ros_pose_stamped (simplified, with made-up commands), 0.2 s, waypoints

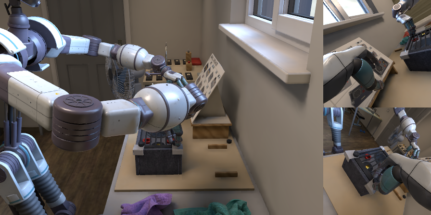R 634 -85 1010, 6 7 -100, -44 90 4, 13, tips 21 39 153, 34 73 154, 9 72 154. L 680 355 1035, 32 -35 -88, -58 67 -47, 58, tips 22 -18 153, 34 -97 155, 9 -97 155. Base. Camera 606 -1193 1588, -2 93 -37, 100 1 -3
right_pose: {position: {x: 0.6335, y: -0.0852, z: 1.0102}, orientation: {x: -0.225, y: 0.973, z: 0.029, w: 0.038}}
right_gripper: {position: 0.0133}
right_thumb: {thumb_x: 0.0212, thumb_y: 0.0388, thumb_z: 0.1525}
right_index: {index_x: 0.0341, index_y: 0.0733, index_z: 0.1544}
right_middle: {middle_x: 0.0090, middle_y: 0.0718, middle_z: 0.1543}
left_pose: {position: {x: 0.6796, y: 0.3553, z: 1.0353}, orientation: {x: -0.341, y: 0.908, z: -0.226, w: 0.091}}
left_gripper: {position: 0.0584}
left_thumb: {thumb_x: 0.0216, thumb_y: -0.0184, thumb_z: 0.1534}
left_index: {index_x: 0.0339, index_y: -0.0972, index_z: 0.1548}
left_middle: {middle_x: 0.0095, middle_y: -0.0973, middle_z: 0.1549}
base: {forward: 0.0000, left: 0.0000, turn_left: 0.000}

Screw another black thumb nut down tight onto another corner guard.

right_pose: {position: {x: 0.6340, y: -0.0846, z: 1.0088}, orientation: {x: -0.032, y: 0.998, z: 0.030, w: 0.047}}
right_gripper: {position: 0.0003}
right_thumb: {thumb_x: 0.0230, thumb_y: 0.0487, thumb_z: 0.1494}
right_index: {index_x: 0.0326, index_y: 0.0660, index_z: 0.1523}
right_middle: {middle_x: 0.0087, middle_y: 0.0670, middle_z: 0.1524}
left_pose: {position: {x: 0.6805, y: 0.3559, z: 1.0341}, orientation: {x: -0.338, y: 0.910, z: -0.223, w: 0.087}}
left_gripper: {position: 0.0589}
left_thumb: {thumb_x: 0.0213, thumb_y: -0.0180, thumb_z: 0.1534}
left_index: {index_x: 0.0340, index_y: -0.0973, index_z: 0.1548}
